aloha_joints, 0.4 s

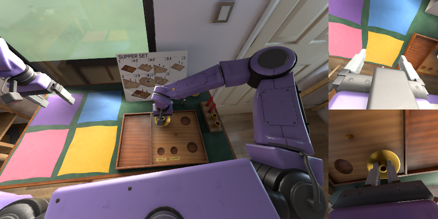R joints 111 22 58 112 81 72 -114, 407 -41 66, 0 0 -100, 7 100 0, 23. L joints 86 77 116 108 39 145 154, 441 387 265, 0 0 -100, 0 -100 0, 94. Torso joints 708. Base. Head -8 58. Camera 119 -9 630, 53 -7 -85, -14 -99 0
[1.495, 1.352, 2.028, 1.881, 0.674, 2.524, 2.685, 1.00, 1.939, 0.381, 1.013, 1.953, 1.413, 1.259, -1.996, 0.24, 0.708, 0.000, 0.000, 0.000, -0.138, 1.011]

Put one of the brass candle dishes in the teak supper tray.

[1.495, 1.352, 2.028, 1.881, 0.674, 2.524, 2.685, 1.00, 1.922, 0.374, 1.003, 1.947, 1.399, 1.242, -1.984, 0.00, 0.708, 0.000, 0.000, 0.000, -0.138, 1.011]
